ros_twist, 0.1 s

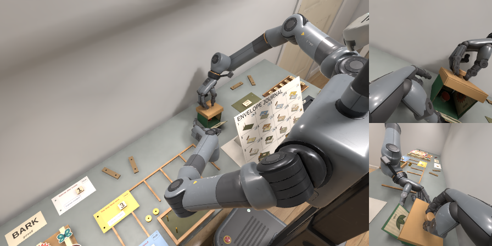R 556 -147 114, -33 8 -94, 37 93 -5, 14, tips 17 29 123, 25 61 125, 6 59 123, -14 43 56. L 518 -77 41, 22 -85 -48, -97 -25 0, 70, tips 17 12 122, 29 -105 124, 6 -44 75, -13 -40 67. Base. Camera 81 535 964, 44 -46 -77, -74 -67 -2

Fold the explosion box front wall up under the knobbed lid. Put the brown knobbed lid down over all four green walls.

right_twist: {linear: {x: 0.009, y: 0.000, z: 0.021}, angular: {x: 0.10, y: 0.50, z: 0.03}}
right_gripper: {position: 0.000}
right_thumb: {thumb_x: 0.000, thumb_y: 0.000, thumb_z: 0.000}
right_index: {index_x: 0.000, index_y: 0.000, index_z: 0.000}
right_middle: {middle_x: 0.000, middle_y: 0.000, middle_z: 0.000}
right_ring: {ring_x: 0.000, ring_y: 0.000, ring_z: 0.000}
left_twist: {linear: {x: 0.098, y: -0.012, z: 0.006}, angular: {x: 0.00, y: -0.01, z: 0.09}}
left_gripper: {position: 0.071}
left_thumb: {thumb_x: 0.000, thumb_y: 0.000, thumb_z: 0.000}
left_index: {index_x: 0.000, index_y: 0.000, index_z: 0.000}
left_middle: {middle_x: 0.000, middle_y: 0.000, middle_z: 0.000}
left_ring: {ring_x: 0.000, ring_y: 0.000, ring_z: 0.000}
cmd_vel: {linear: {x: 0.000, y: 0.000}, angular: {z: 0.00}}
